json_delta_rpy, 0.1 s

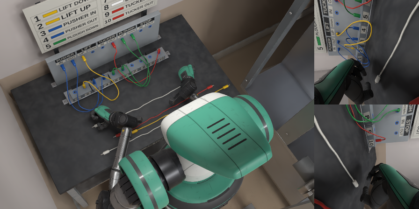R 401 -301 42, 0 -67 -74, 100 1 0, 9, tips 17 30 106, 17 64 108, 6 44 74, -10 40 66, -22 39 60. L 416 208 42, 9 66 -75, -99 13 -1, 10, tips 18 -29 106, 18 -65 107, 6 -43 74, -10 -41 66, -21 -39 60. Base. Camera -141 326 1492, 31 -26 -91, -51 -86 7

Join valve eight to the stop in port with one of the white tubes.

{"right": {"position": {"x": 0.4, "y": 0.2, "z": -2.1}}, "left": {"position": {"x": -0.3, "y": 0.0, "z": -2.7}}}
